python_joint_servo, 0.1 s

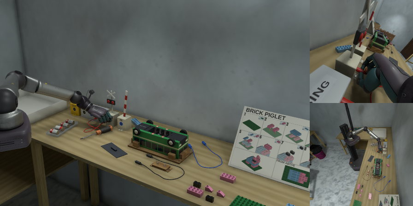R joints -78 92 -63 72 19 37 111, 603 305 30, 41 1 -91, 56 -79 24, 1, tips 18 36 105, 18 57 108, 7 45 63, -10 43 56, -22 42 51. Torso joints 761. Base. Camera 79 -1593 943, 37 85 -37, 92 -40 0
arm.servo_j([-1.369, 1.609, -1.102, 1.263, 0.326, 0.647, 1.943])
arm.gripper.move(0.001)
arm.move_thumb(0.018, 0.036, 0.105)
arm.move_index(0.018, 0.057, 0.108)
arm.move_middle(0.007, 0.045, 0.063)
arm.move_ring(-0.010, 0.043, 0.056)
arm.move_little(-0.022, 0.042, 0.051)
torso.move(0.761)
base.move(0.000, 0.000, 0.000)

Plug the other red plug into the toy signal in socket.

arm.servo_j([-1.372, 1.607, -1.102, 1.264, 0.325, 0.648, 1.941])
arm.gripper.move(0.000)
arm.move_thumb(0.018, 0.042, 0.102)
arm.move_index(0.019, 0.050, 0.105)
arm.move_ring(-0.010, 0.044, 0.055)
arm.move_little(-0.021, 0.042, 0.051)
